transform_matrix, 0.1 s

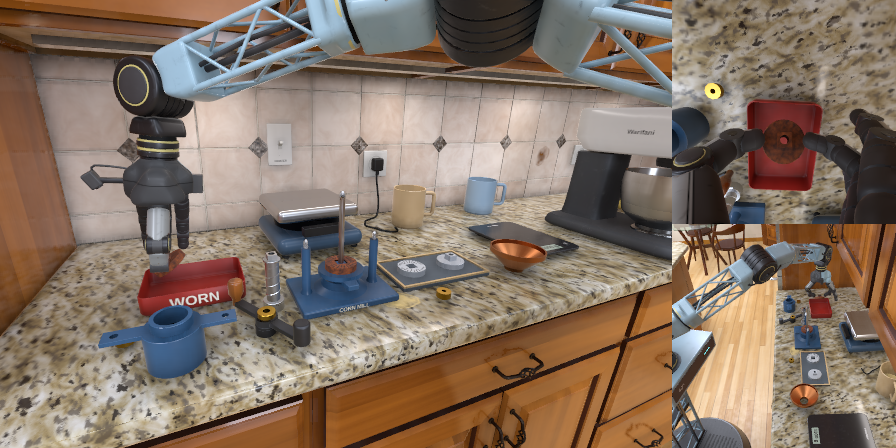R 592 765 990, -2 10 -99, 97 23 0, 46, tips 0 -36 160, 30 95 176, 0 34 163, -30 94 176. Camera 24 553 1234, 94 -15 -31, -16 -99 2
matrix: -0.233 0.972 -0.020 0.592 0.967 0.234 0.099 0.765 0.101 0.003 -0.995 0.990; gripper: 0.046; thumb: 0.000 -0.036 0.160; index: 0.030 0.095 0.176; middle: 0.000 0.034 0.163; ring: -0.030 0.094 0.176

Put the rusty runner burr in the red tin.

matrix: -0.225 0.974 -0.019 0.594 0.969 0.226 0.100 0.766 0.101 0.004 -0.995 0.968; gripper: 0.031; thumb: 0.000 -0.013 0.148; middle: 0.000 -0.001 0.145; ring: -0.030 0.095 0.176
